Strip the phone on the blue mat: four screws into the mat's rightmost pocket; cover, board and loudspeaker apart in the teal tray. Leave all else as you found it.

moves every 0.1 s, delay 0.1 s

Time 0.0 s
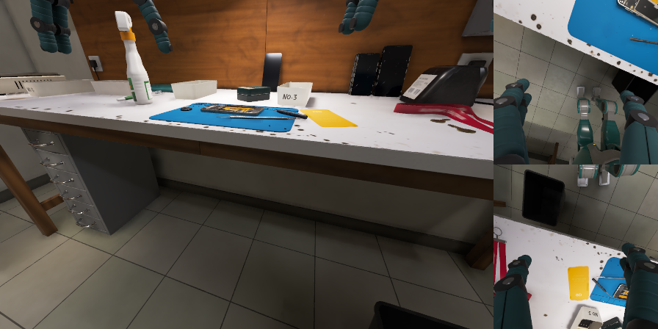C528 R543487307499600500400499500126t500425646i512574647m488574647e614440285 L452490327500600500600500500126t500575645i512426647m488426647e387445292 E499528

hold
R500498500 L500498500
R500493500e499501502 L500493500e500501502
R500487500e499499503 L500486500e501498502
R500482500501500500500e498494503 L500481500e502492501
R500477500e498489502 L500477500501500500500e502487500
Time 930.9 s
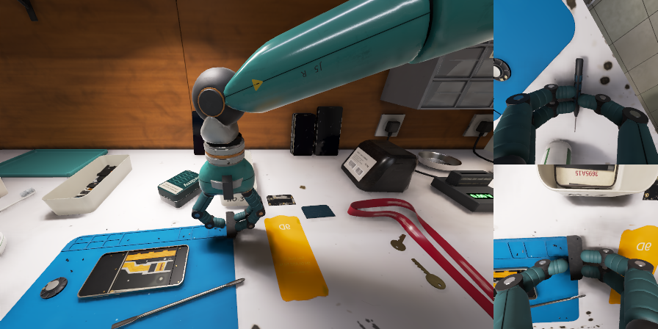C529 R492563313502600500599498512016t500481629i512514631m488514631e557477291 L407568274501600502436502423002t500512630i512492631m488492631e362463233 E499529

hold
Rt500502499
hold
hold
hold
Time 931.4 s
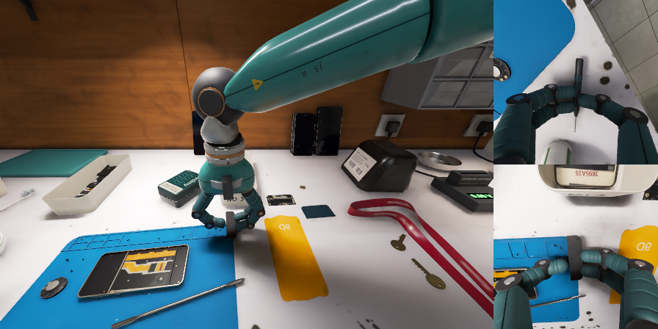C529 R492563313502600500599498512016t500481629i512514631m488514631e557477291 L407568274501600502436502423002t500512630i512492631m488492631e363463233 E499529

hold
hold
hold
hold
hold
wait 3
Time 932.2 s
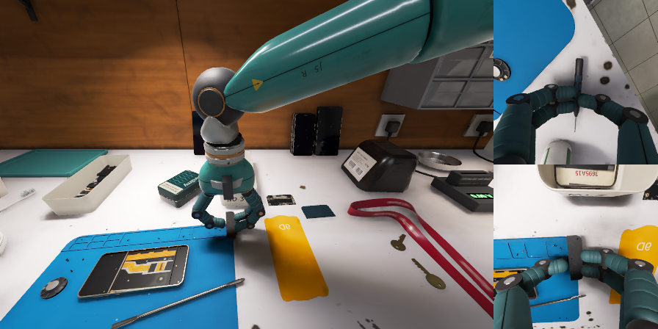C529 R492563313502600500599498512016t500481629i512514631m488514631e557477291 L407568274501600502436502423002t500512630i512492631m488492631e363463233 E499529

hold
hold
hold
hold
hold
hold
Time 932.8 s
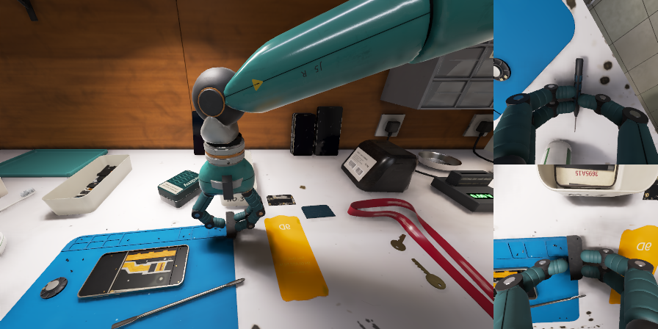C529 R492563313502600500599498512016t500481629i512514631m488514631e557477291 L407568274501600502436502423002t500512630i512492631m488492631e363463233 E499529

hold
hold
hold
hold
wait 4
R496507503
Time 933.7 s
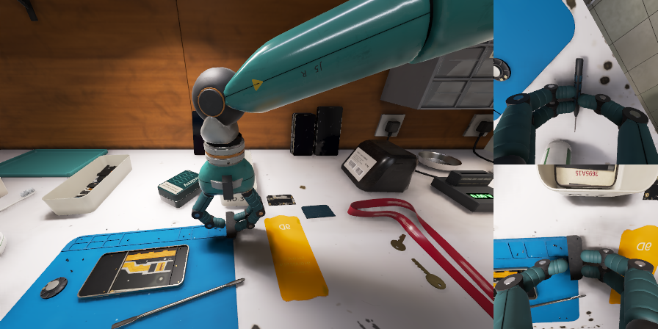C529 R492563313502600500599498512016t500481629i512514631m488514631e557477291 L407568274501600502436502423002t500512630i512492631m488492631e363463233 E499529

R492513507
R494512505
R498506502
R500503500
R500502500i500498499
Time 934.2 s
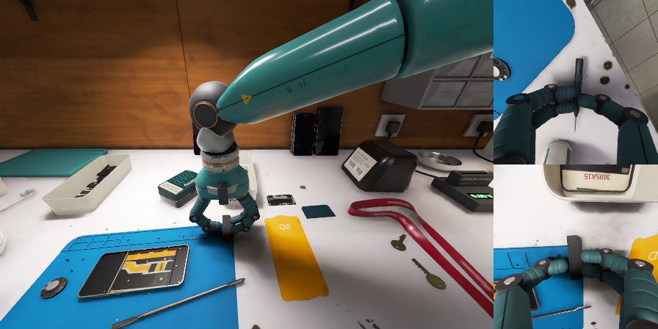C529 R489568315502600500599498512016t500481629i512514631m488514631e553480290 L407568274501600502436502423002t500512630i512492631m488492631e363463233 E499529

R500502500
hold
Rm500497499
hold
Rt500502500
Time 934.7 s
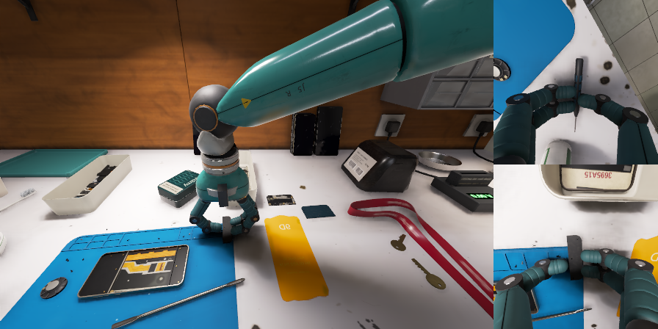C529 R489569315502600500599498512016t500481629i512514631m488514631e553481290 L407568274501600502436502423002t500512630i512492631m488492631e363463233 E499529

Rm500498499
hold
Rt500502499
Ri500499500
Rt500501499m500499499
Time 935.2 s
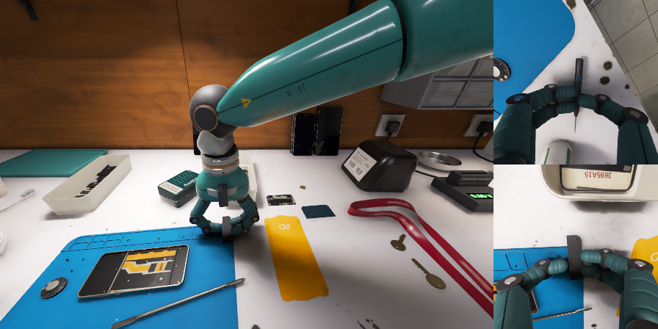C529 R489569315502600500599498512016t500481630i512514631m488514631e553481290 L407568274501600502436502423002t500512630i512492631m488492631e363463233 E499529

hold
hold
hold
hold
hold
hold
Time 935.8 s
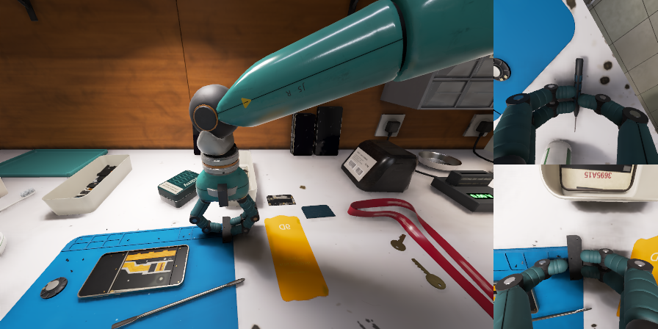C529 R489569315502600500599498512016t500481630i512514631m488514631e553481290 L407568274501600502436502423002t500512630i512492631m488492631e363463233 E499529

Rm500499500
hold
Rt500501500
Rt500500501i500499500m500500499
Rt500498500i500502500m500502500
hold
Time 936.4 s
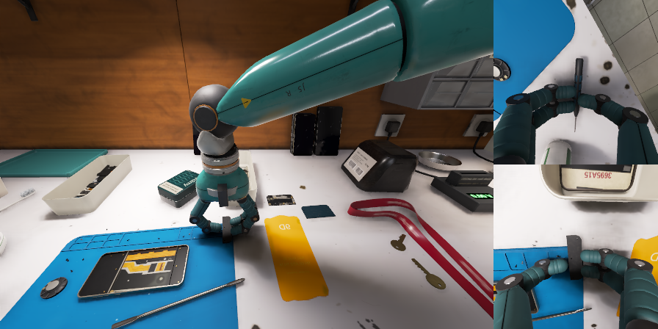C529 R489569315502600500599498512016t500481630i512514631m488514631e553481290 L407568274501600502436502423002t500512630i512492631m488492631e363463233 E499529

hold
Rt500501500i500503500m500502500
Ri500502500
Rt500502500
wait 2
R500498500
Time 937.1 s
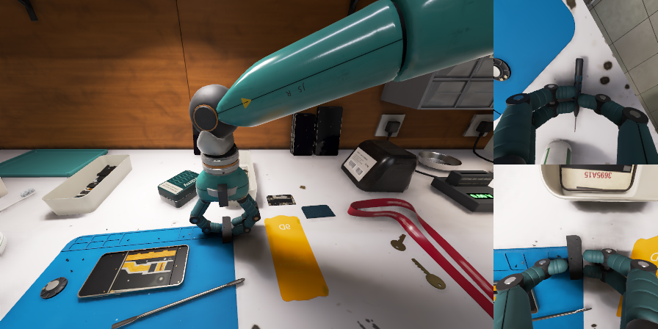C529 R489569315502600500599498512019t500481630i512517631m488517631e553481290 L407568274501600502436502423002t500512630i512492631m488492631e363463233 E499529

R500497500t500496500i500504500m500504500
hold
R500499500m500504500
hold
hold
Ri500500499
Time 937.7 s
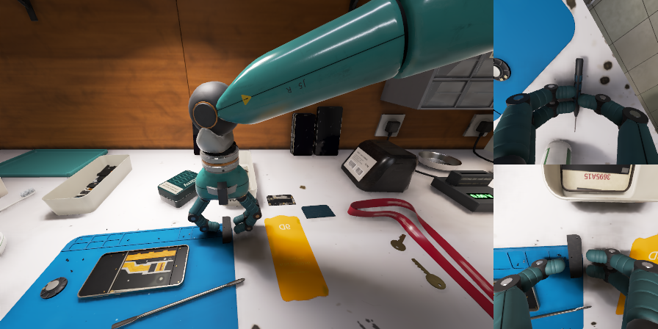C529 R489568315502600500599498512027t500477630i512521631m488522631e553480290 L407568274501600502436502423002t500512630i512492631m488492631e363463233 E499529

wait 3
R500500504
R499500507
R499500508
R499500508
R499500505
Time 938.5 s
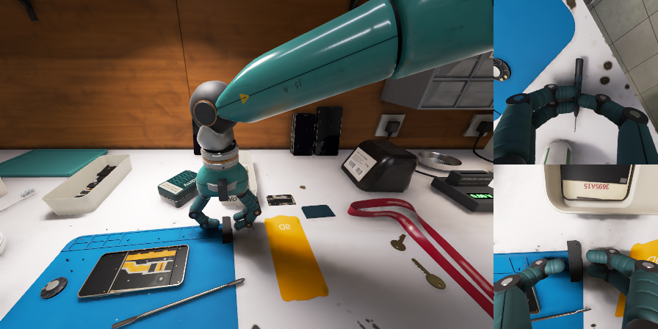C529 R489568317502600500599498512027t500477630i512521630m488522631e552481290 L407568274501600502436502423002t500512630i512492631m488492631e363463233 E499529

hold
hold
R501500501
R501501501500500499500
R501502501
R500502500
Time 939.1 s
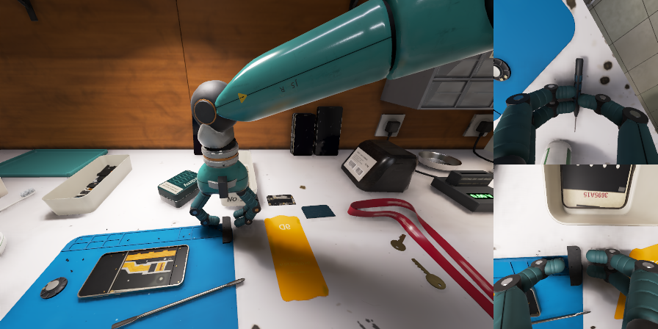C529 R489568319502600500599498512027t500477630i512521630m488522631e551481289 L407568274501600502436502423002t500512630i512492631m488492631e363463233 E499529

R500502500
hold
hold
hold
Rt500506500i500495500m500495500
hold
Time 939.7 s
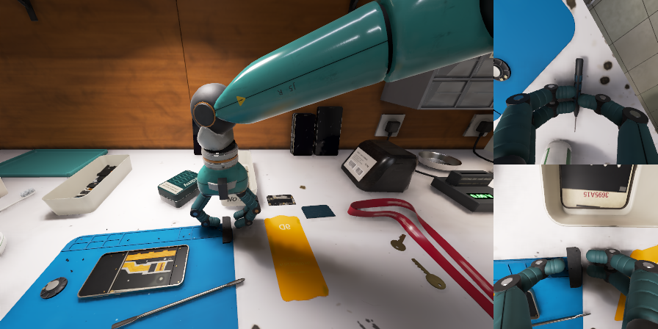C529 R489568319502600500599498512027t500477630i512521630m488521631e550481289 L407568274501600502436502423002t500512630i512492631m488492631e363463233 E499529

Rm500495500
Rt500503500i500495500m500495500
Rt500502500i500495500m500495500
Rt500503500i500495500m500495500
Rt500503500i500495500m500495500
